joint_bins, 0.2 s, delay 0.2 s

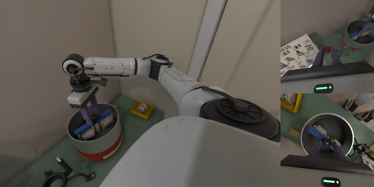R joints 81 50 -76 95 -95 97 -157, 490 -269 191, 0 1 -100, -37 93 1, 50. L joints 76 29 -58 124 -120 100 56, 471 46 317, 54 -26 -80, -43 -90 0, 28. Torso joints 398. Base. Camera 115 -74 601, 42 -68 -60, -86 -52 0

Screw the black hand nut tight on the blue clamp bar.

128 128 128 128 128 128 128 21 128 128 128 128 128 128 128 0 128 128 128 128
